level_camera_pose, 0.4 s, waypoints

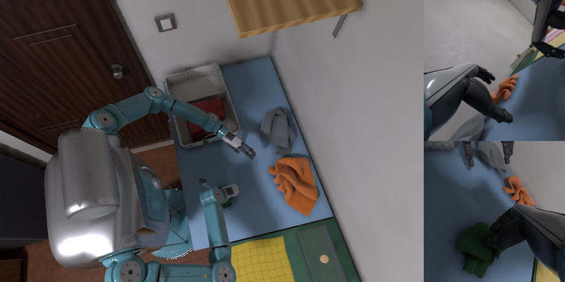R -12 1207 210, -12 99 -5, 91 13 38, 7, tips 15 31 125, 21 53 126, 4 53 126. L 71 1157 392, 52 77 -37, -62 64 46, 90, tips 15 6 124, 21 -99 126, 4 -99 125. Base. Camera 2044, -7 93 37, 100 7 0
R497802302488599495591513538007t500500500i500500500m500500500 L518789348552577463438564546090t500500500i500500500m500500500 B500500500

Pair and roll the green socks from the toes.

R491794299528595516583468546000t502515495i499492497m501494497
